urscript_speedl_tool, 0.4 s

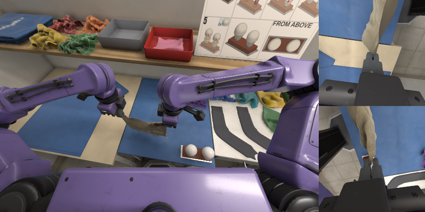R 41 414 179, 0 100 0, 19 0 98, 7. L -173 415 223, 0 100 0, -19 0 -98, 2. Base. Head 0 57. Camera 695, 0 84 54, 100 0 0

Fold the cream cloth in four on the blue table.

speedl(in_tool([-0.018, -0.007, 0.023, 0.00, 0.00, 0.00]), a=5) # right
rq_move(254) # right
speedl(in_tool([-0.019, 0.007, 0.024, 0.00, 0.00, 0.00]), a=5) # left
rq_move(245) # left
set_base([0.000, 0.000, 0.000])
set_head([0.00, 0.00])
